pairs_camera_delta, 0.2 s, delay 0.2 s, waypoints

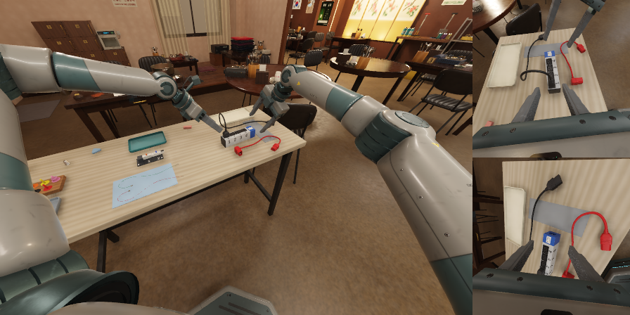R 102 -171 757, -37 42 83, 47 85 -22, 91. L -91 -140 697, 54 34 77, 54 57 -62, 58. Camera 486, 0 -74 -68

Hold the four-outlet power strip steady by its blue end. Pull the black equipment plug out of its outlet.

R: position x=-2 y=+0 z=+3 rotation rx=+0.4 ry=+0.1 rz=+0.2 grip=-3 | L: position x=+3 y=+0 z=+4 rotation rx=+0.4 ry=+0.4 rz=-0.1 grip=-3
